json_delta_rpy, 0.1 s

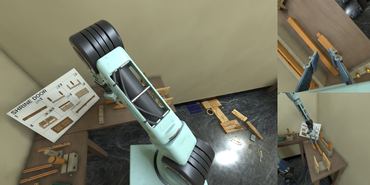R 456 262 84, 19 -17 -97, -93 29 -23, 38. Base. Camera -6 132 793, 60 -2 -80, -3 -100 0

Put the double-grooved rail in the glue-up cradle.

{"arm": {"position": {"x": -1.8, "y": -2.2, "z": -1.2}, "rotation": {"roll": -3.0, "pitch": 1.5, "yaw": 2.4}}}
